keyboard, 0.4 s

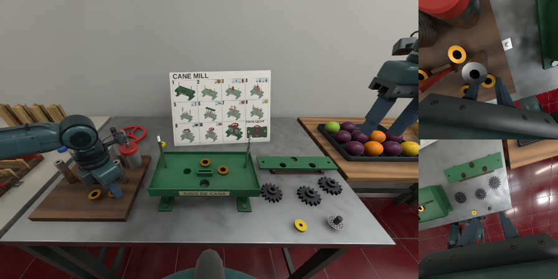R 347 182 271, 0 100 0, 100 0 -4, 47. L -279 409 284, 0 100 -1, 82 -1 -57, 31. Base. Head 0 38. Camera 433, 0 61 79, 100 0 0

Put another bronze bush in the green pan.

L> r20 x31
